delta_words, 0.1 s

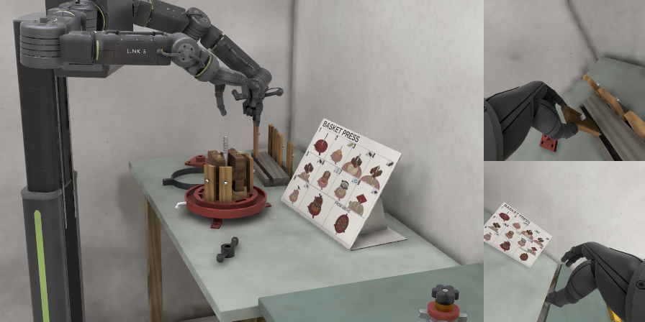R -7 397 1655, 22 96 16, 92 -26 29, 59, tips 12 4 105, 20 75 105, 6 75 106, -9 34 55, -18 33 50. L 56 673 2553, 0 100 1, 21 1 -98, 20, tips 13 -16 104, 13 -62 105, 6 -37 57, -9 -34 51, -18 -33 46. Base. Camera 847, 0 31 95, 100 -1 0

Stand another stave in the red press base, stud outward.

R right 0 open 1t500500500i500500500m500500500r500500499l500500500 L left 4 up 49 near 1 cw 9 close 14t501488498i501512498m500500498r500500498l500500499 B500500500
